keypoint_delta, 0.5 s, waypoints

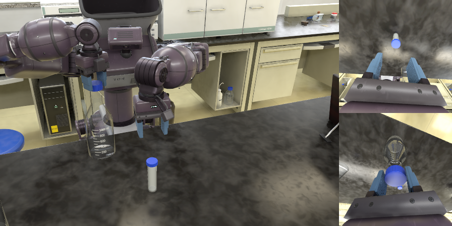R -243 402 928, 1 100 -1, 66 0 75, 46. L -42 456 731, 1 100 -2, -96 0 -27, 60. Camera 683, 1 48 88, 100 -2 0

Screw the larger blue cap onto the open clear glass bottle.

R499511499506499507493499492 L500499500
